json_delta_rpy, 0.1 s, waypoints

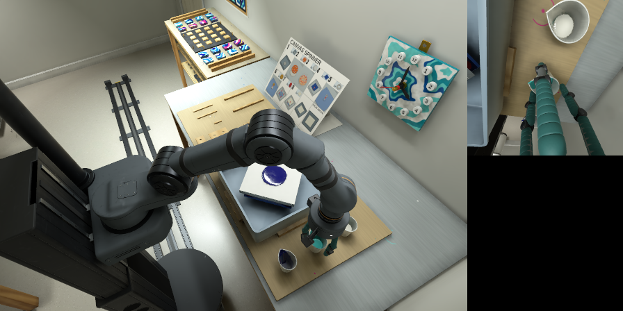R 546 -262 890, 0 0 -100, 88 -48 0, 69. Base. Camera 233 -469 1737, 20 60 -77, 90 -42 -9

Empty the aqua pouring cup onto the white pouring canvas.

{"arm": {"position": {"x": 0.0, "y": 0.0, "z": 0.1}, "rotation": {"roll": 0.0, "pitch": 0.1, "yaw": -0.4}, "grip": 0.38}, "base": {"forward": -0.1, "left": -0.5, "turn_left": 0.0}}
